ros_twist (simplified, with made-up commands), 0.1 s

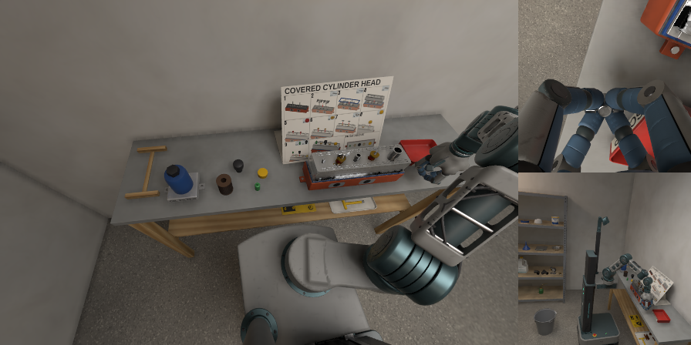R 286 -539 61, 6 -15 -99, 88 -46 12, 9, tips 0 -14 156, 15 0 157, 0 14 157, -14 0 157. Base. Head -10 58. Camera 8 151 697, 52 -9 -85, -17 -99 0

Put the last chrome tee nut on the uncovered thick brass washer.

twist: {linear: {x: -0.025, y: 0.030, z: 0.085}, angular: {x: -0.69, y: 0.06, z: 1.02}}
gripper: {position: 0.000}
thumb: {thumb_x: 0.000, thumb_y: 0.000, thumb_z: 0.000}
index: {index_x: 0.000, index_y: 0.000, index_z: 0.000}
middle: {middle_x: 0.000, middle_y: 0.000, middle_z: 0.000}
ring: {ring_x: 0.000, ring_y: 0.000, ring_z: 0.000}
cmd_vel: {linear: {x: 0.000, y: 0.000}, angular: {z: 0.00}}
head: {pan: 0.00, tilt: 0.00}
